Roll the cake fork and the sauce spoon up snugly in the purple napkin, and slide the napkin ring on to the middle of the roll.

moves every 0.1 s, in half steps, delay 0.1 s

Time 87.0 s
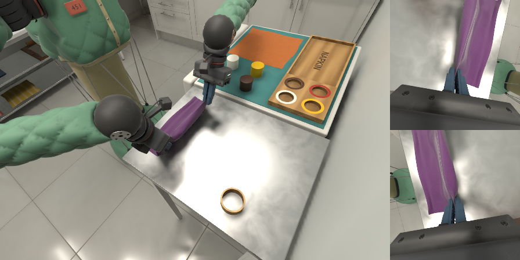C552 R468616327521594528580500440004e329566298 L499616367479594472421500561005e545576505

R565432450e578470500 L568432456
R567450449498502501500e579486504 L569452455
R552478459e565498506 L556480464
R533500475 L536500478
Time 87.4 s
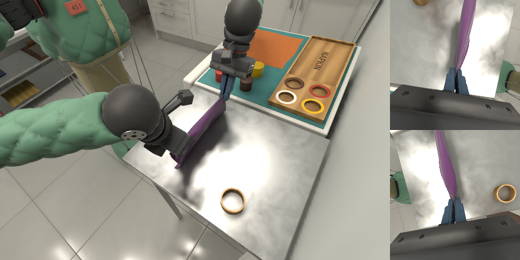C552 R482604316521594528579501439004e342561298 L513605357478594472421500561005e545569497

R506520495 L507520499500500497500
R480532514 L484532518
R461546528 L466548534
R449558535 L454558541
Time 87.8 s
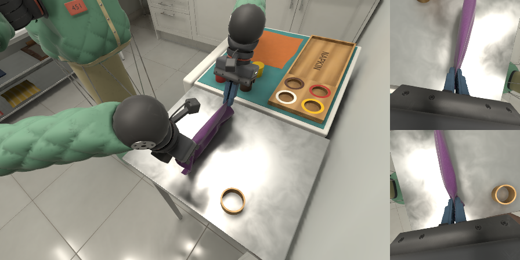C552 R482611316521594528579500439004e345562298 L513611357479594472421500561005e544570496

R445560541 L449560542
R445558541 L449558545e497530521
R444548542 L446550548e498526523
R443536540 L446536545e497524518
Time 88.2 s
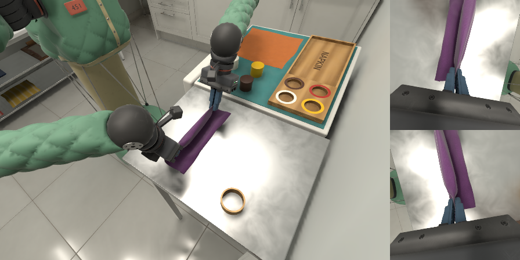C552 R469625326521594527579500439004e332569298 L500625367480594472421501561004e544578504

R450524537 L452524543e497520515
R456518532500500500514 L460518536500500500514
R473512520 L477512522
R490504506 L493506511
